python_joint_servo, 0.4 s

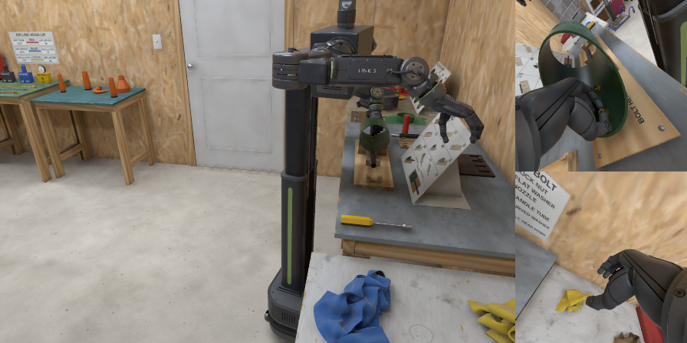R joints 69 101 -68 119 73 -43 28, 459 -438 1252, 21 0 -98, 98 1 21, 45, tips 12 11 105, 18 67 105, 3 68 105, -11 68 102, -23 70 92. L joints -60 26 32 119 82 -71 -97, 129 342 943, 1 1 -100, -32 95 0, 3, tips 15 -28 90, 16 -49 91, 6 -37 60, -8 -34 53, -18 -33 48. Torso joints 926. Base. Camera 408 -1439 1595, -41 80 -43, 90 44 -3
right.servo_j([1.204, 1.764, -1.194, 2.083, 1.276, -0.754, 0.486])
right.gripper.move(0.045)
right.move_thumb(0.012, 0.011, 0.105)
right.move_index(0.018, 0.067, 0.105)
right.move_middle(0.003, 0.068, 0.105)
right.move_ring(-0.011, 0.068, 0.102)
right.move_little(-0.023, 0.070, 0.092)
left.servo_j([-1.048, 0.459, 0.567, 2.078, 1.439, -1.242, -1.686])
left.gripper.move(0.003)
left.move_thumb(0.015, -0.028, 0.090)
left.move_index(0.016, -0.049, 0.091)
left.move_middle(0.006, -0.037, 0.060)
left.move_ring(-0.008, -0.034, 0.053)
left.move_little(-0.018, -0.033, 0.048)
torso.move(0.926)
base.move(0.000, 0.000, 0.000)

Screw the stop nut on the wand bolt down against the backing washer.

right.servo_j([1.205, 1.763, -1.192, 2.081, 1.279, -0.757, 0.483])
right.gripper.move(0.044)
left.servo_j([-0.981, 1.121, 0.164, 2.070, 1.492, -1.268, -2.114])
left.gripper.move(0.000)
left.move_thumb(0.017, -0.042, 0.082)
left.move_index(0.019, -0.035, 0.083)
left.move_middle(0.006, -0.037, 0.056)
left.move_ring(-0.008, -0.034, 0.051)
left.move_little(-0.017, -0.033, 0.045)
